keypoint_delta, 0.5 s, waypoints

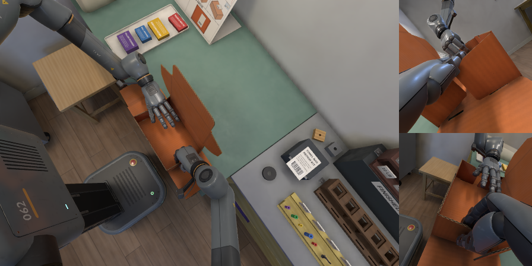R -31 769 67, -22 97 -10, -39 0 92, 4, tips 16 34 124, 24 53 124, 6 56 126, -13 50 121. L -118 809 268, 25 88 -40, -51 47 72, 28, tips 59 -103 74, 33 -143 96, 6 -153 101, -22 -142 100. Base. Camera 1595, 5 97 23, 100 -6 0

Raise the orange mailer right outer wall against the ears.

R498439459512509506494496561t500484499i502519500m500517499r498522500 L497512503498502501503497496t500500500i500500500m500499500r500497494 B500500500
